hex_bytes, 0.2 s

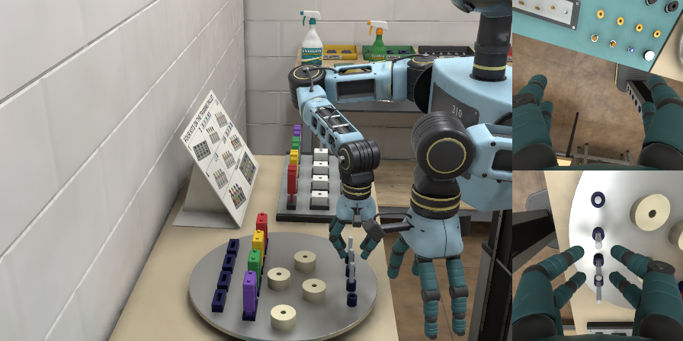R 202 725 1166, 0 100 0, -99 0 11, 29, tips 19 -23 131, 19 23 131, -19 22 131, -19 -23 131. L 219 506 690, 0 100 0, -16 0 99, 112, tips 19 66 131, 19 -66 131, -19 -66 131, -19 66 131. Base. Camera 843, -1 42 91, 100 2 0

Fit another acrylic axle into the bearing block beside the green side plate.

7FD8088AB800800800D5880084A8008007B47FF8007BF80080083B7FF800800800800800800000800800800800800800800800800800800800800800800
